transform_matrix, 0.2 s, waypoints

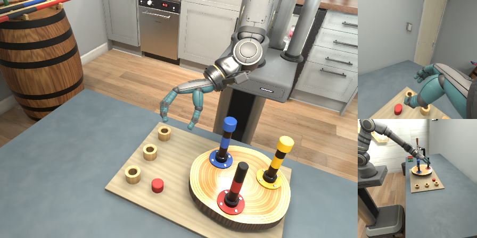R 603 -41 206, 62 2 -79, 25 -95 17, 46, tips 12 10 105, 20 69 105, 5 68 106. Base. Camera 1002 128 577, -71 -30 -64, -43 90 6
matrix: 0.744 0.250 0.619 0.603 0.302 -0.953 0.022 -0.041 0.595 0.170 -0.785 0.206; gripper: 0.046; thumb: 0.012 0.010 0.105; index: 0.020 0.069 0.105; middle: 0.005 0.068 0.106
base: 0.000 0.000 0.000

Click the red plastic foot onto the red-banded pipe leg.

matrix: 0.663 0.253 0.705 0.610 0.246 -0.963 0.114 -0.064 0.708 0.097 -0.700 0.144; gripper: 0.047; thumb: 0.012 0.009 0.105
